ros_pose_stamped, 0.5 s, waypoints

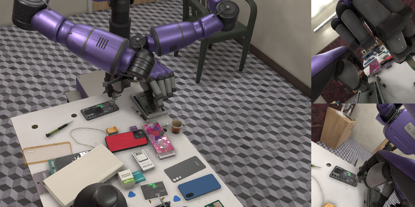R 634 -312 98, -17 1 -99, -98 9 17, 0, tips 28 72 217, 42 92 220, 10 88 218, -18 75 98, -39 73 89. L 764 -168 59, 62 -6 -78, -78 7 -62, 12, tips 29 -54 196, 30 -110 198, 11 -76 130, -17 -70 116, -37 -69 104. Camera 1810 -852 1126, -65 42 -64, 48 87 8
right_pose: {position: {x: 0.6341, y: -0.3123, z: 0.0983}, orientation: {x: 0.673, y: -0.735, z: -0.061, w: 0.060}}
right_gripper: {position: 0.0000}
right_thumb: {thumb_x: 0.0280, thumb_y: 0.0720, thumb_z: 0.2166}
right_index: {index_x: 0.0421, index_y: 0.0923, index_z: 0.2198}
right_middle: {middle_x: 0.0101, middle_y: 0.0883, middle_z: 0.2181}
right_ring: {ring_x: -0.0175, ring_y: 0.0754, ring_z: 0.0976}
right_little: {little_x: -0.0387, little_y: 0.0729, little_z: 0.0892}
left_pose: {position: {x: 0.7643, y: -0.1678, z: 0.0589}, orientation: {x: -0.636, y: 0.699, z: -0.243, w: 0.221}}
left_gripper: {position: 0.0122}
left_thumb: {thumb_x: 0.0291, thumb_y: -0.0544, thumb_z: 0.1958}
left_index: {index_x: 0.0302, index_y: -0.1096, index_z: 0.1979}
left_middle: {middle_x: 0.0110, middle_y: -0.0761, middle_z: 0.1300}
left_ring: {ring_x: -0.0172, ring_y: -0.0705, ring_z: 0.1156}
left_little: {little_x: -0.0371, little_y: -0.0685, little_z: 0.1040}

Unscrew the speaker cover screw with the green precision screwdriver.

right_pose: {position: {x: 0.6339, y: -0.3133, z: 0.1054}, orientation: {x: 0.671, y: -0.736, z: -0.060, w: 0.061}}
right_thumb: {thumb_x: 0.0276, thumb_y: 0.0796, thumb_z: 0.2142}
right_index: {index_x: 0.0400, index_y: 0.0856, index_z: 0.2174}
right_middle: {middle_x: 0.0102, middle_y: 0.0860, middle_z: 0.2171}
right_ring: {ring_x: -0.0182, ring_y: 0.0753, ring_z: 0.0975}
right_little: {little_x: -0.0378, little_y: 0.0728, little_z: 0.0894}
left_pose: {position: {x: 0.7639, y: -0.1681, z: 0.0594}, orientation: {x: -0.637, y: 0.699, z: -0.240, w: 0.218}}
left_gripper: {position: 0.0115}
left_thumb: {thumb_x: 0.0293, thumb_y: -0.0540, thumb_z: 0.1958}
left_index: {index_x: 0.0301, index_y: -0.1092, index_z: 0.1978}
left_middle: {middle_x: 0.0110, middle_y: -0.0763, middle_z: 0.1303}
left_ring: {ring_x: -0.0173, ring_y: -0.0706, ring_z: 0.1158}
left_little: {little_x: -0.0373, little_y: -0.0683, little_z: 0.1032}
